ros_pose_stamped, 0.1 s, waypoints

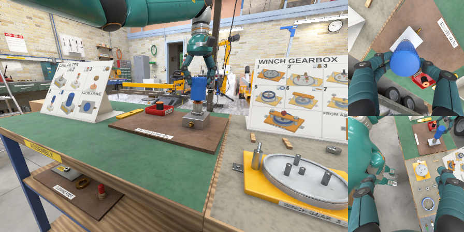R 367 -109 466, -10 62 -78, 99 17 1, 126, tips 0 -75 146, 12 74 147, -12 74 147. L 594 373 180, 0 -1 -100, -87 50 -1, 48, tips 0 32 145, 12 -34 146, -12 -33 146. Base. Head 46 17. Camera 173 67 205, 66 69 -30, 72 -70 0
right_pose: {position: {x: 0.3666, y: -0.1087, z: 0.4665}, orientation: {x: -0.609, y: -0.721, z: -0.216, w: 0.251}}
right_gripper: {position: 0.1261}
right_thumb: {thumb_x: 0.0000, thumb_y: -0.0749, thumb_z: 0.1456}
right_index: {index_x: 0.0115, index_y: 0.0736, index_z: 0.1467}
right_middle: {middle_x: -0.0115, middle_y: 0.0736, middle_z: 0.1467}
left_pose: {position: {x: 0.5939, y: 0.3735, z: 0.1800}, orientation: {x: 0.502, y: -0.865, z: 0.006, w: 0.001}}
left_gripper: {position: 0.0484}
left_thumb: {thumb_x: 0.0000, thumb_y: 0.0320, thumb_z: 0.1446}
left_index: {index_x: 0.0115, index_y: -0.0340, index_z: 0.1465}
left_middle: {middle_x: -0.0115, middle_y: -0.0331, middle_z: 0.1464}
base: {forward: 0.0000, left: 0.0000, turn_left: 0.000}
head: {pan: 0.801, tilt: 0.304}

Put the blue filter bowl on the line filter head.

right_pose: {position: {x: 0.3663, y: -0.1088, z: 0.4668}, orientation: {x: -0.610, y: -0.720, z: -0.216, w: 0.251}}
left_pose: {position: {x: 0.5948, y: 0.3740, z: 0.1440}, orientation: {x: 0.502, y: -0.865, z: 0.006, w: 0.001}}
left_gripper: {position: 0.0342}
left_thumb: {thumb_x: 0.0000, thumb_y: -0.0006, thumb_z: 0.1322}
left_index: {index_x: 0.0115, index_y: -0.0051, index_z: 0.1385}
left_middle: {middle_x: -0.0115, middle_y: -0.0053, middle_z: 0.1382}
base: {forward: -0.0001, left: -0.0002, turn_left: 0.000}
head: {pan: 0.799, tilt: 0.303}
